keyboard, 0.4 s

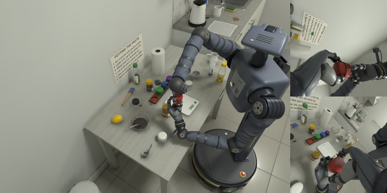R 122 879 802, 0 100 0, 34 0 94, 69, tips 15 5 124, 24 88 125, 6 90 125, -10 39 63, -22 40 57. L 120 911 801, 26 -93 27, 72 1 -69, 41, tips 10 -17 124, 25 -72 125, 7 -75 126, -10 -43 56, -22 -42 51. Base. Camera 1957, -5 73 68, 100 7 0

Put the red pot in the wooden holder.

R> q33 x1 ring 0 1 0 little 0 0 1 L> x15 thumb 1 0 0 index 0 1 0
